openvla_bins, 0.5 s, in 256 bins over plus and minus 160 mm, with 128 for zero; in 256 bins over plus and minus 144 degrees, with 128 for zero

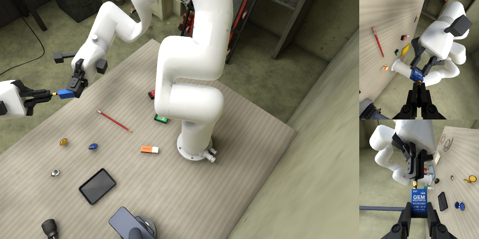R -320 -100 702, -23 87 -42, -19 39 90, 29. L -403 -68 662, 95 -18 27, -1 -85 -53, 6. Camera 757, 0 -48 -88

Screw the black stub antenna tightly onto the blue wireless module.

128 128 128 128 128 128 0 128 128 128 179 118 143 0
